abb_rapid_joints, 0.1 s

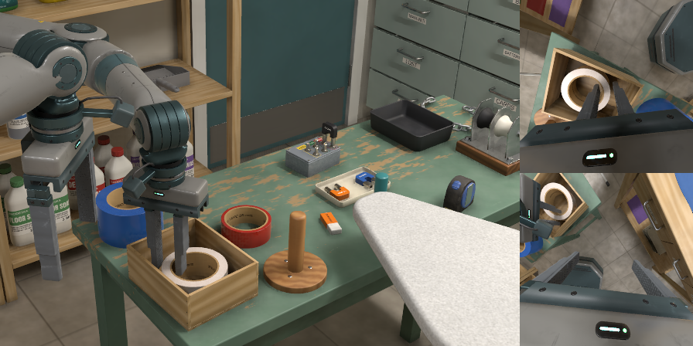R joints 101 39 -85 91 -81 101 -127, 645 -242 222, 0 0 -100, 0 -100 0, 128. L joints 84 1 -85 56 82 -91 -45, 725 -42 47, 0 0 -100, -99 17 0, 32. Torso joints 612. Camera 1020 -1081 847, -12 86 -50, 99 15 2
T_ROB_R: MoveAbsJ [100.7,39.2,-85.5,91.3,-81.5,101.0,-126.8], vmax, fine, tool0;
T_ROB_R: g_MoveTo 128.0;
T_ROB_L: MoveAbsJ [84.5,1.1,-85.0,55.9,82.4,-90.7,-45.1], vmax, fine, tool0;
T_ROB_L: g_MoveTo 31.5;
Set_torso [611.5];

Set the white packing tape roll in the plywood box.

T_ROB_R: MoveAbsJ [100.8,39.2,-85.4,91.3,-81.4,101.1,-126.7], vmax, fine, tool0;
T_ROB_L: MoveAbsJ [89.3,1.0,-83.9,56.0,85.7,-94.5,-44.8], vmax, fine, tool0;
